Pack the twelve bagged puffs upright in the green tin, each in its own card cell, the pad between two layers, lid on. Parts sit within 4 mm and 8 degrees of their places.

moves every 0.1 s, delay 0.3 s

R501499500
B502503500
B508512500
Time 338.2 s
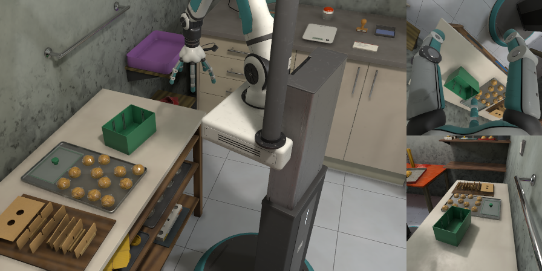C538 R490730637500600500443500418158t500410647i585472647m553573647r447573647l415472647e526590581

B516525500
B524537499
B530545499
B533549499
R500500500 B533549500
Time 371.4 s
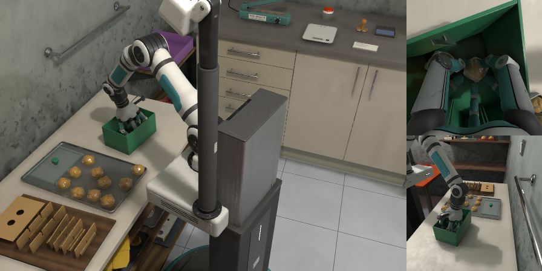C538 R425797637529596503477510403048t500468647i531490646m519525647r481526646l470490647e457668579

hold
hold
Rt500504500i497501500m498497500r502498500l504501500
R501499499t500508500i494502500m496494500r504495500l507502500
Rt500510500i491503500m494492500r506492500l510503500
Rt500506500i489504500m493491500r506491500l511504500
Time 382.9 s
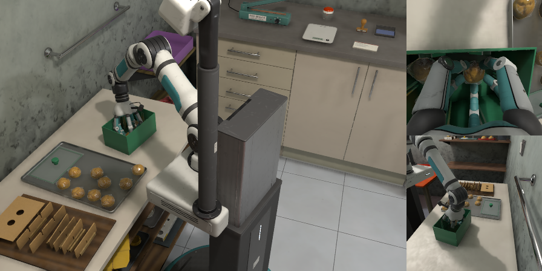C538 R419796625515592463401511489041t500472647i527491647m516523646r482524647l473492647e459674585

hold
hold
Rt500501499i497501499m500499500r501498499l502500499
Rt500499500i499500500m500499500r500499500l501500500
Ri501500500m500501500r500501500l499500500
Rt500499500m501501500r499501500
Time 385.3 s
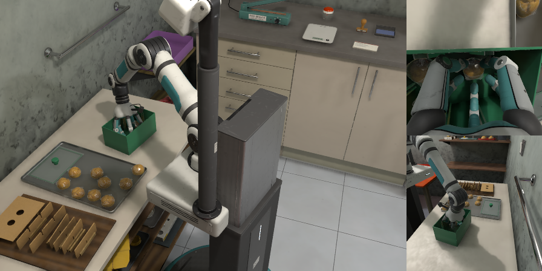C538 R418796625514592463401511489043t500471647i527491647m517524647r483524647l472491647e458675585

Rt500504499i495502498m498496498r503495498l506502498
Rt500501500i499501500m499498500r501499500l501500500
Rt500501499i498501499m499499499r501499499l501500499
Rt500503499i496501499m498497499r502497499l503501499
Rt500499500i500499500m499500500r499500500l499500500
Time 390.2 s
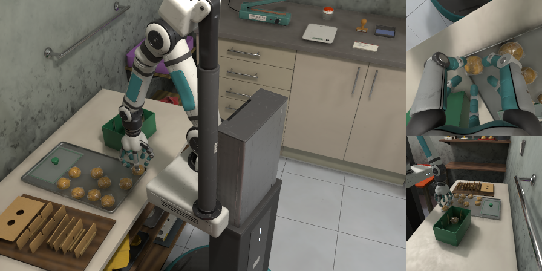C538 R433792575500600500402500518058t500463646i535489647m522530647r478530647l465489647e473640547

R501503500500501500500t500503500i497501500m498497500r502498500l503501500
R501508500i495502499m497496499r503497499l505501499
R501513500t500501500i498500500m499499500r501499500l502500500
R501515500t500501500i498501500m499498500r501499500l502501500
R501513500i501500500m500500501l499500500
R501509500
R501505500
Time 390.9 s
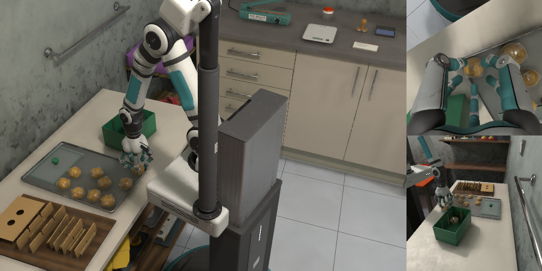C538 R433796575500600500402500519053t500465646i532490647m520528646r480528646l468489646e469642550

Rm500500499
hold
hold
Rt500503500i497501500m498497500r501498500l503501500
Rt500505500i495501500r502496500l504501500
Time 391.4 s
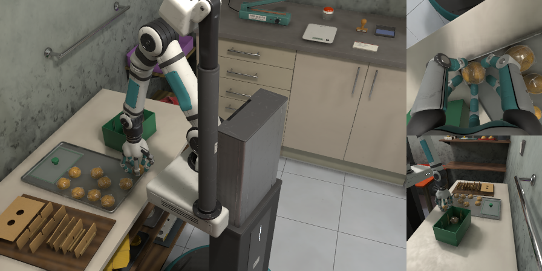C538 R433800575500600500402500519052t500466646i532490647m520527646r480527646l467489646e467644551

Rm498497500r502496500l504501500
Rt500505500i495501500m497496500r503496500l505501500
R501499500t500499500i495502500r500501500l505502500
Rt500499500i495502500m497496500l500501500
Rt500504498i496501498m498498498r503496498l504501498
Rt500505499m498497498
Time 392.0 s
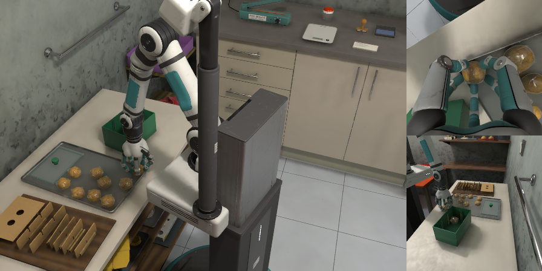C538 R433800575500600500402500519044t500470647i527491647m517523647r482525647l472491647e467644551

Ri497501498
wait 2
R501492500l504502499
R501484500
R501475501500501500500
R501470501
R501475501500501500500
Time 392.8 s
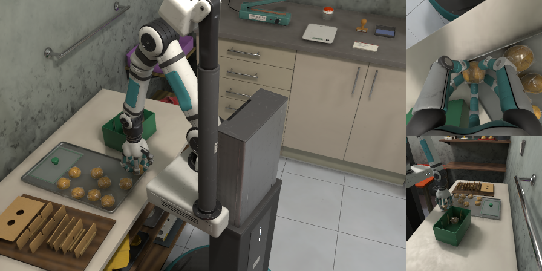C538 R433798575500600500402500519042t500472647i526491647m516523646r483525646l472491647e470642550

R501482501500502500500
R499479504499503500500
R497470509499505501500
R493464520498507503500
R489463531497508505500
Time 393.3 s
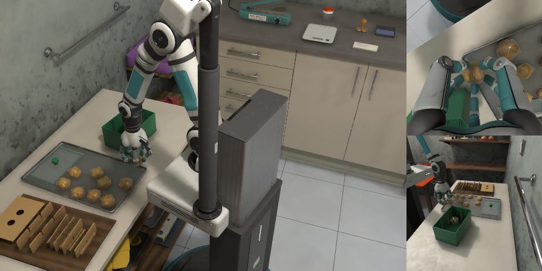C538 R433785576500600500402500522042t500472647i526491647m516523646r483525646l472491647e479637543

R485470540496509506500
R483479546495509507500
R481488550494509508500
R481494551494508508500
R481498551494507508500
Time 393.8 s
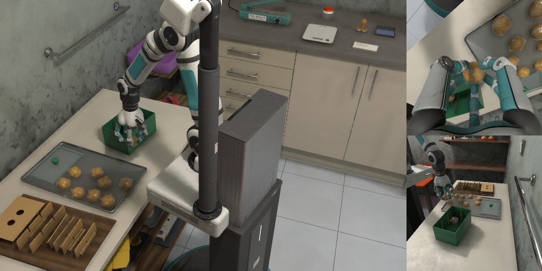C538 R427768590492600496407494535041t500472647i526491647m516523646r483525646l472491647e485635545

R481500551494507508500
R482501549494507508500
R484503543494506508500
R489507529496505506500i497502499l504500498
R495509515497504504500
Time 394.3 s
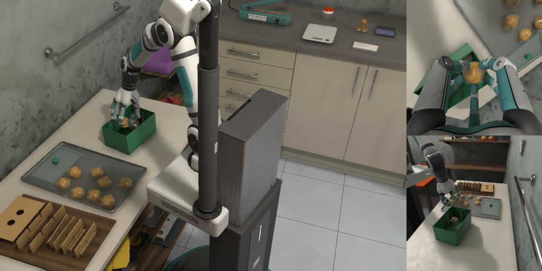C538 R416766618476596486414486549041t500472647i526491647m516522646r483525646l472491647e478644564

R499506505
hold
hold
hold
R500499499
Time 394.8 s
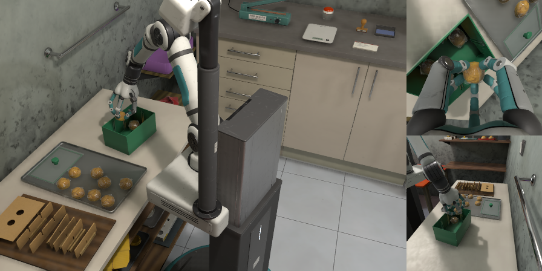C538 R412770629468593481419483556041t500472647i527492647m516522646r483525646l472491646e476650572

hold
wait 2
R501504499t500502499r503496499l503502499
R501511499500500501500
R501523499
R501532500
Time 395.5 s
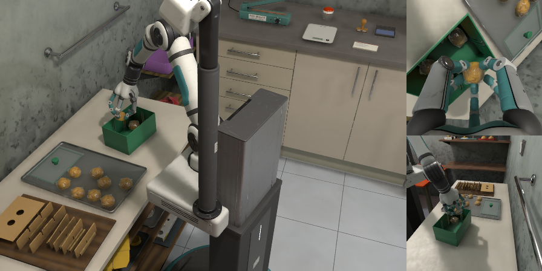C538 R412770629468593482419483556041t500472647i527492647m516522646r483524646l472491646e476650571

R500537500
R500538500
R501535499
R501530499
R501521499
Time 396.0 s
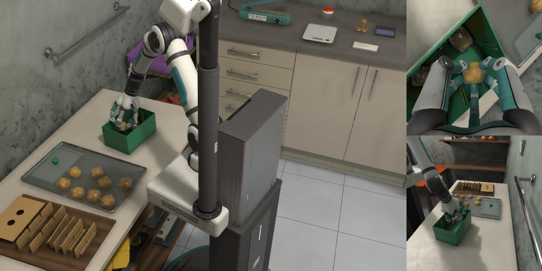C538 R411787629467593481419483556041t500472646i527492647m516522646r483524647l472491647e471658579

R501513500
R501505500
hold
hold
R501499499i497501499m499499500r502497499l503501499
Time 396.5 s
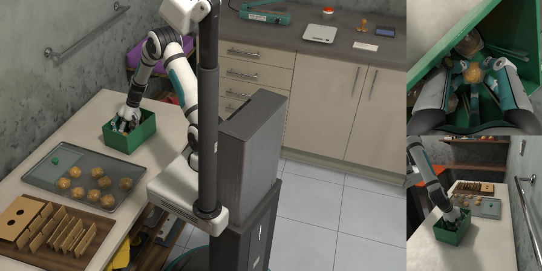C538 R411798629467593482419482556041t500472646i527492647m516522646r483524647l472491647e468664583

Rt500501500i499500500r501499500l501500500
Rt500499500i501500500m500500499r500501500l499500500
Rm500500499
Rt500499500i501500500m501501500r499501500l499500500
Rt500499500i501500500l499499500
Rt500497500i503499500m502503500r498502500l497499500
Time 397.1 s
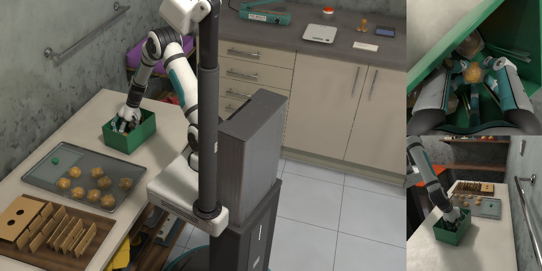C538 R411798629467593482419482556042t500471647i528492647m516523646r483525647l471491647e468664583

Rl498499500
Ri503499500
Rt500499500r499500500
Rt500499500m501501501
R500495500
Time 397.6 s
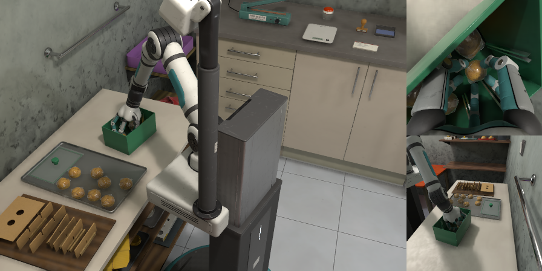C538 R412798629467593482419482556049t500468647i531491647m519526646r481528647l469490647e468664583

R500493500501500499500
R501494499
hold
hold
hold
Rt500504500i496501500m498497500r503496500l504501500
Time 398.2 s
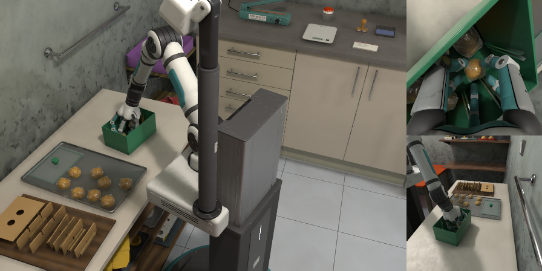C538 R411796629468593483419483556050t500467647i532490647m519527647r481527647l469490647e469662582

Rt500507500i492502500m496494500r505493500l507502500
Rt500510500i489503500m494492500r506491500l510503500
Rt500505500i494502500m497495500r504495500l506502500
Rt500505500i494502500m496495500r503495500l506502500
Rt500503499i495501498m497496498r503495498l505501498
Rt500504498i494502497m496495497r504495497l506502497
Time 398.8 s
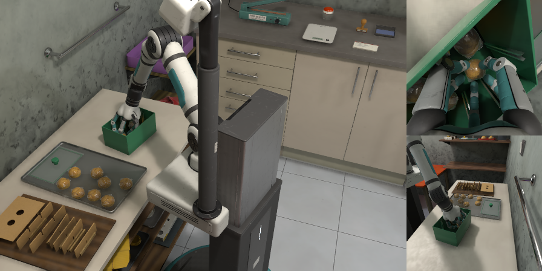C538 R412796629468593483419483556037t500474647i525492647m516522647r485521647l474492647e469662582

Rt500501500i498500499m499499499r501499499l501500499
Ri501500501m500500501r499501501l499500501
Ri502499501r499502501
R500499500499500501500
R499499499499501502500
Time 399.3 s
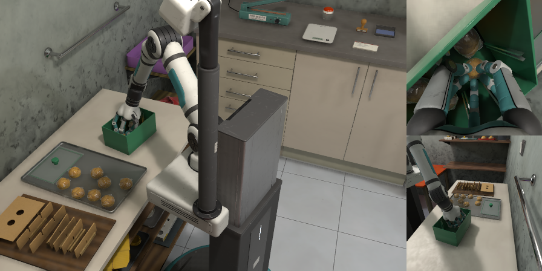C538 R412796629468593483419483556023t500480646i518494646m512516645r489515646l482494645e469662582

R498500497498502505500
R496501495497502508500
R494501494495502510500
R492501493495503510500
R493501494496503509500
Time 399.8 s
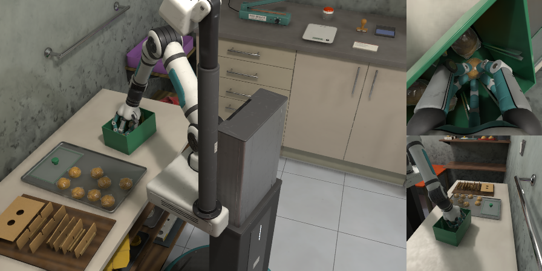C538 R410796628463591481421480558025t500479647i520493646m512516646r488517646l480494646e469663583

R496501495497502506500
R498500497498501504500
hold
hold
hold
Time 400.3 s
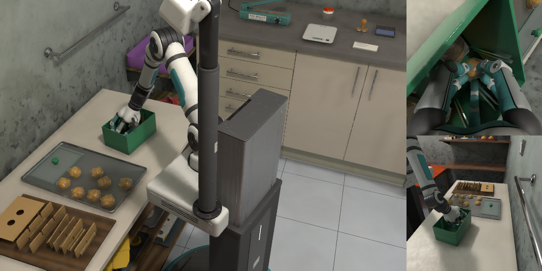C538 R407797625449583477427473563025t500479646i520493646m512516646r488517646l480494646e470665585

hold
R502494501502500498500t500497500i502499500m502503500r498502500l497499500
R504488502504501496500t500494500i506498500m504505500r496505500l494498500
R506477504508501494500t500491500i509497500m506508500r494507500l491497500
R508468507511502491500t500490500i511497500m506509500r493509500l490496500
R509462508513502489500t500489500i511497500m507509500r493509500l489496500
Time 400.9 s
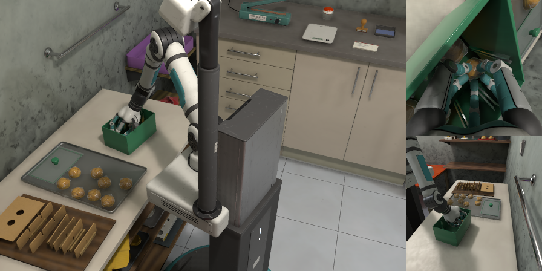C538 R407796626450584478427473562028t500478646i521493646m513518646r487518646l479494646e471663583

R509462508513502489500
R507467507511502490500t500496500
R505474505507501492500
R502482501504501495500
R499488494501500496500
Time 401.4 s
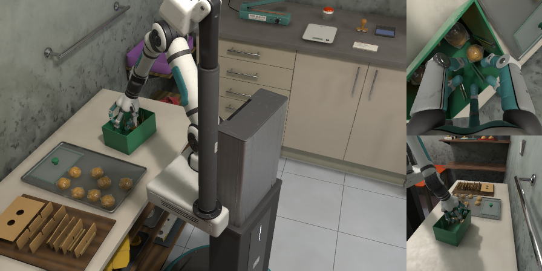C538 R411779630465594498424473559056t500463646i534489646m521529646r479529646l466489646e475649569

R494493479500500495500
R489494466500500494500
R485496454499499492500
R483498449499499492500
R483501448499499492500
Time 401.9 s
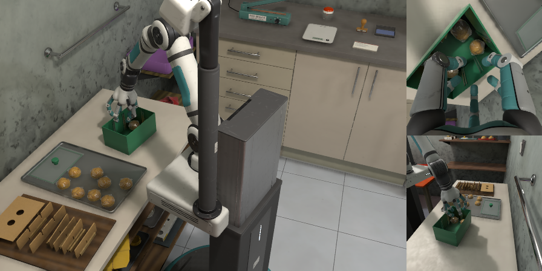C538 R410772625475597503422478559058t500463646i535489646m522530646r478530646l464488646e474645561

R483502449499500492500
R483507449499500492500
R484513450499499493500
R485520453499499494500
R486526456499499496500
